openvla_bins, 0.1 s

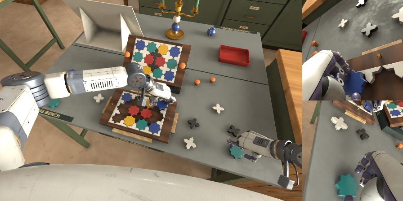R 346 202 593, 0 54 84, -73 -57 37, 29, tips 16 17 107, 16 78 108, 6 43 74, -10 40 66, -22 39 59. L 47 19 695, 0 54 84, -100 7 -4, 26, tips 17 -19 107, 17 -75 108, 6 -46 62, -10 -43 56, -22 -42 51. Head 8 57. Camera 631, 0 -54 -84

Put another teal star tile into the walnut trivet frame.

128 129 130 128 128 128 82 128 128 128 128 128 128 128 128 128 128 128 128 128 128 128 128 128 129 128 128 128 27 128 128 128 128 128 128 128 128 128 128 128 128 128 128 128 128 128
